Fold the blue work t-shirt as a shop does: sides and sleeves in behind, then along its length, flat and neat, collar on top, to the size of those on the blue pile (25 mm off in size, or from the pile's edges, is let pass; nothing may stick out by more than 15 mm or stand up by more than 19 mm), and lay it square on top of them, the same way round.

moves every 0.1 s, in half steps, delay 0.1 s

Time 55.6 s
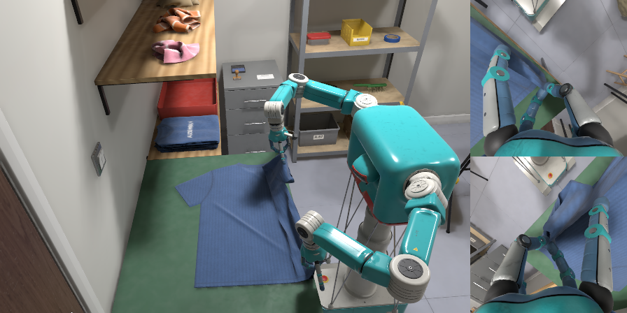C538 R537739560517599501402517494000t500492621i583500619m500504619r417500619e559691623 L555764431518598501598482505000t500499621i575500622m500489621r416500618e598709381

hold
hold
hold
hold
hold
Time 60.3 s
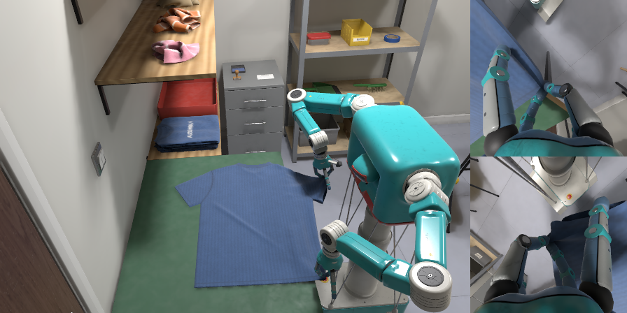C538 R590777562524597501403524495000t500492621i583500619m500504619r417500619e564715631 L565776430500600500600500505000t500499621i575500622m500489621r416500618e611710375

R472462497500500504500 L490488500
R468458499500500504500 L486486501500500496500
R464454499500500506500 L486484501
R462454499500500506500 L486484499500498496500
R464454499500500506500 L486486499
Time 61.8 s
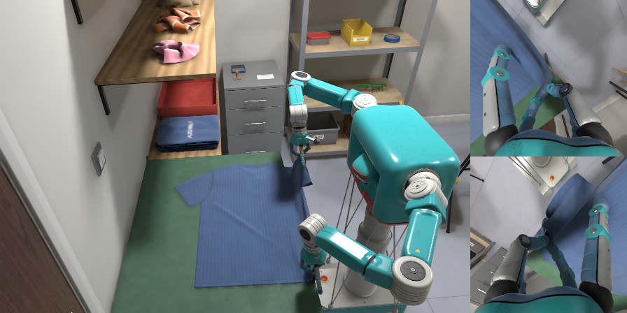C538 R558744561510599501401510495000t500492621i583500619m500504619r417500619e564693631 L552767430511599500599489506000t500499621i575500622m500489621r416500618e600710380

R450462500 L480488499500500494500
R450464498500500504500 L478488499500500496500
R450472498 L480490499500500494500
R452484498 L482492499500500494500
R452500498500500502500 L484496499500500494500
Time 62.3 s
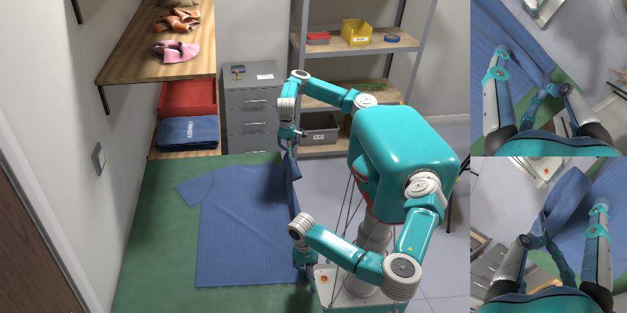C538 R543736561508600500400508495000t500492621i583500619m500504619r417500619e563689628 L547765430517599501598483506000t500499621i575500622m500489621r416500618e595711383

R454514498 L486500499500500494500
R454526498500500500500 L486504499500500494500
R454534500e489518484 L486506499500500494500
R456540500500500500500e491516486 L488508500500500492500
R458540498500500500500 L488508500500500492500
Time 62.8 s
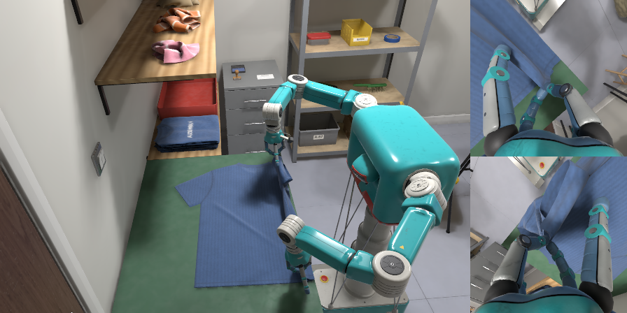C538 R530743560508600500400508495000t500492621i583500619m500504619r417500619e559693624 L542766430523597501597477506000t500499621i575500622m500489621r416500618e590713387

R458538498500500498500 L488508500500500494500
R458536498 L488508500500500494500
R460536498500500498500 L488508500500500494500
R462538499 L488508500500500494500
R462538501500500498500 L490508502500500494500
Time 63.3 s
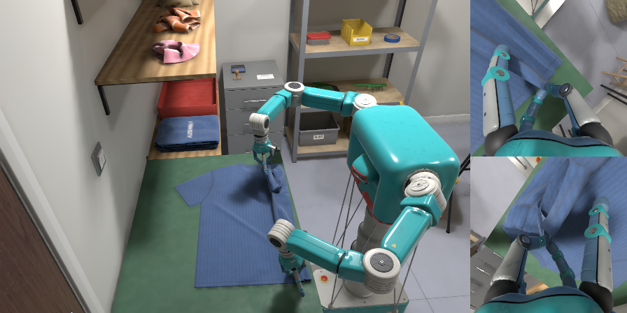C538 R518754560511599500401511495000t500492621i583500619m500504619r417500619e556699618 L538769429529596502595471506000t500499621i575500622m500489621r416500618e586715391

R462538501 L490508502500500494500
R462538499 L488508500500500494500
R462538499500500500500 L488510500500500494500
R462538499500500498500 L490510500500500494500
R462538499 L490508500500500494500
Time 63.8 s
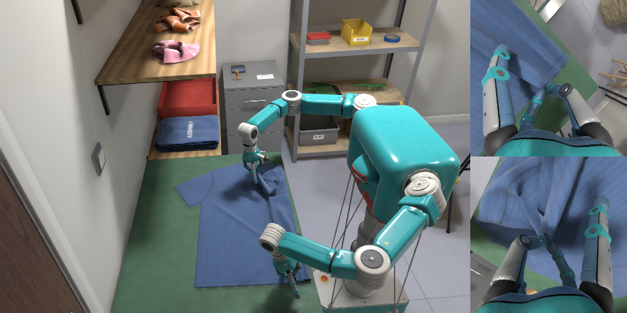C538 R507766560513599500401513495000t500492621i583500619m500504619r417500619e553706609 L535773430535594502593465505000t500499621i575500622m500489621r416500618e581717395

R464534501502500500500 L490508500500500494500
R470530501 L492506500500500494500
R476524499500500500500 L494504500
R482516499 L496502500500500498500
R490506500 L498502500
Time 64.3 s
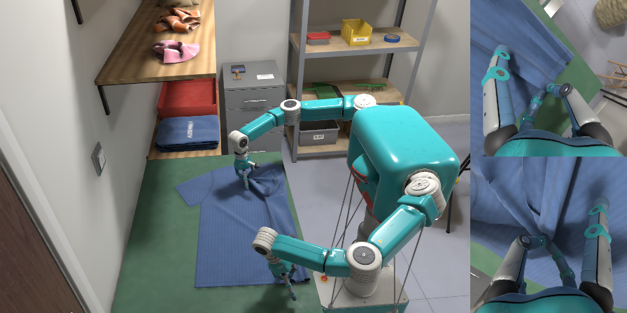C538 R498775560514599501401514495000t500492621i583500619m500504619r417500619e551712598 L532775429540592502592460505000t500499621i575500622m500489621r416500618e578719400

R498500500
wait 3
L502496500
hold
hold
R500498500 L498498500
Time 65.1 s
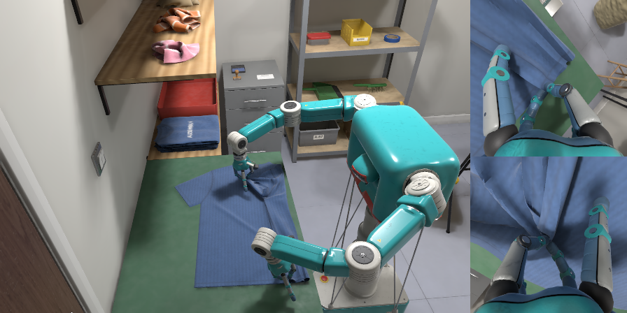C538 R497776560514599501401514495000t500492621i583500619m500504619r417500619e551712596 L532775429540592502591460505000t500499621i575500622m500489621r416500618e578719400

L492500500
R498500500 L488500500
R496502500 L488500500
R496502500 L484500501
R494502500 L482500501
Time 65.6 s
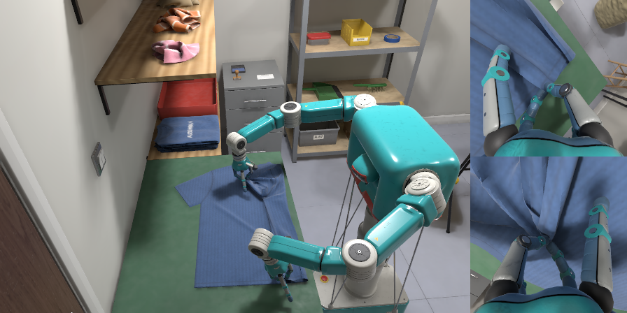C538 R496776560514599501401514495000t500492621i583500619m500504619r417500619e551713595 L529776429540591502591460505000t500499621i575500622m500489621r416500618e576719403

R494502500 L482500499
R494502500 L482500499
R496502502 L484500499
R498502500 L486500499500502500500
R498500500 L488500500
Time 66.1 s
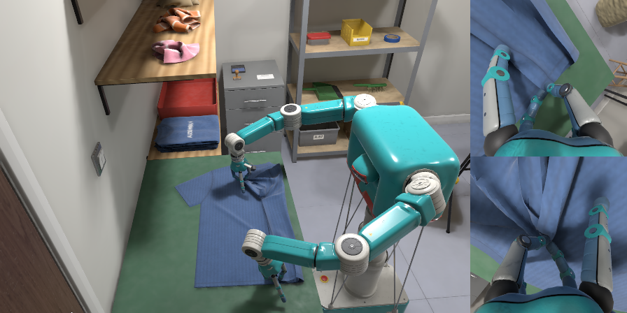C538 R494778560514599501401514495000t500492621i583500619m500504619r417500619e551714591 L524777429540591502591460505000t500499621i575500622m500489621r416500618e572719408

R498498500 L492500500500500500500
hold
hold
hold
Ri502500498 L500496500
R500496500t500515489i504500497m500482485r496500497 Lt500486488i504500498m500523484r498500498
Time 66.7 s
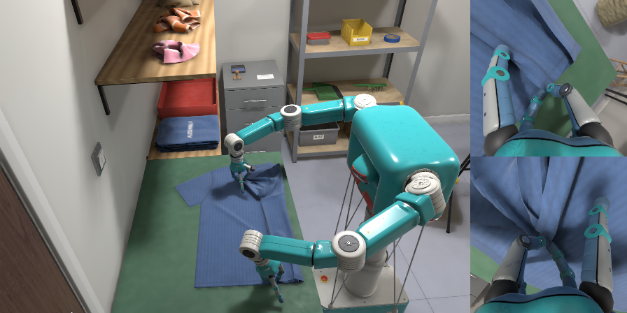C538 R493778560514599501401514495000t500492621i583500619m500504619r417500619e551714590 L522777429541591502591459505000t500499621i575500622m500489621r416500618e571719411

Rt500502497i510500493m500498497r494500496 L500494500t500503497i512500494m500508495r495500496
Rt500489501i510500493m500514503r489500492 Lt500518501i514500492m500493501r489500492
R500496500500500498500t500487502i513500489m500517504 L500494500t500520502i515500489m500489503
Rt500487503i508500493m500518505r494500495 Lt500519503i510500492m500487504r492500494
R500494500t500494502m500509503r497500497 L500496500t500508501i508500493m500493502
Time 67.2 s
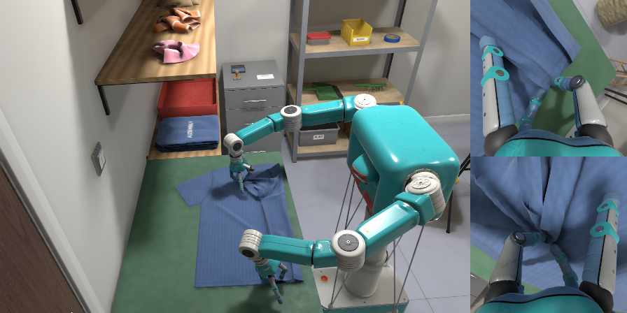C538 R493778560515599501401515495020t500482622i592500612m500515621r408500612e551714588 L521777429541591502591459505020t500517622i589500614m500483622r406500611e570719411

Rt500499500r496500496 L500496502t500502500
Rt500501500 L500494502t500499500i503500497
R502496500 Lt500499500
Rm500499500r499500499 Li502500498
Li502500498
Li504500496
